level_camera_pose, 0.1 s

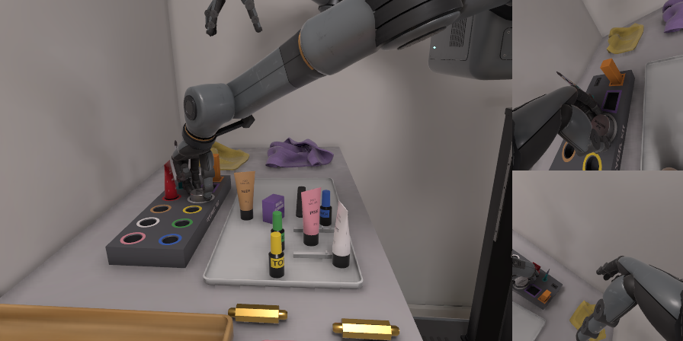R -51 -68 926, 0 100 0, -99 0 13, 96, tips 17 -13 122, 29 106 123, 6 107 125, -18 107 121. L -135 274 723, 2 100 -1, 60 -2 -80, 40, tips 17 -17 124, 26 -74 125, 6 -73 124, -14 -42 56. Camera 1108, -1 31 95, 100 4 0
R487483482500600500401500513096t500500500i500500500m500500500r500500500 L466569431502600499560498420040t500500500i500500500m500500500r500500500

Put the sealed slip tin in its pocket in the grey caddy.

L466566431502600499560498420043t500501500i500498500m500498500r500500501
